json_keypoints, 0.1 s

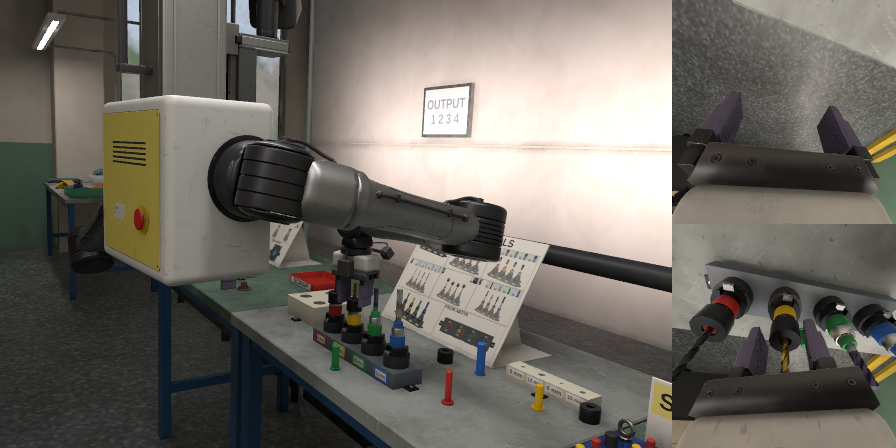R 415 23 129, 0 0 -100, 24 -97 0, 46. L 257 368 118, 0 0 -100, 0 -100 0, 94. Base. Camera -395 -918 458, 62 78 -13, 78 -62 4
{"right": {"points": [414.9, 23.1, 249.1, 407.3, 55.2, 129.1, 423.1, -8.7, 129.1]}, "left": {"points": [256.6, 368.6, 237.9, 256.6, 311.5, 117.9, 256.6, 425.5, 117.9]}, "base": [0.0, 0.0, 0.000]}

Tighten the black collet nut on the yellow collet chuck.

{"right": {"points": [415.2, 22.6, 248.7, 392.8, 46.8, 128.7, 438.0, -1.0, 128.6]}, "left": {"points": [256.6, 368.6, 238.0, 256.6, 311.6, 118.0, 256.6, 425.6, 118.0]}, "base": [0.1, 0.1, 0.000]}
